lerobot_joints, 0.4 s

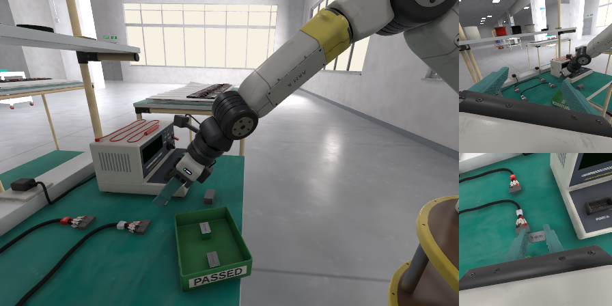R joints -5 48 -5 85 139 -11 40, 843 -147 71, 63 -3 -78, -4 -100 0, 34. L joints 40 4 0 140 101 71 9, 537 236 326, 85 -51 -7, -51 -79 -34, 110. Camera 659 287 365, 6 -93 -37, -100 -8 3
{"right_j1.pos": -5.1, "right_j2.pos": 47.6, "right_j3.pos": -4.9, "right_j4.pos": 85.3, "right_j5.pos": 138.7, "right_j6.pos": -10.9, "right_j7.pos": 40.4, "right_grip.pos": 31, "left_j1.pos": 40.5, "left_j2.pos": 3.6, "left_j3.pos": 0.2, "left_j4.pos": 139.5, "left_j5.pos": 100.6, "left_j6.pos": 71.4, "left_j7.pos": 8.6, "left_grip.pos": 100}

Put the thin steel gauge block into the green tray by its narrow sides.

{"right_j1.pos": -4.8, "right_j2.pos": 46.0, "right_j3.pos": -3.4, "right_j4.pos": 88.5, "right_j5.pos": 137.8, "right_j6.pos": -9.2, "right_j7.pos": 39.3, "right_grip.pos": 0, "left_j1.pos": 40.5, "left_j2.pos": 3.6, "left_j3.pos": 0.2, "left_j4.pos": 139.6, "left_j5.pos": 100.6, "left_j6.pos": 71.4, "left_j7.pos": 8.6, "left_grip.pos": 100}
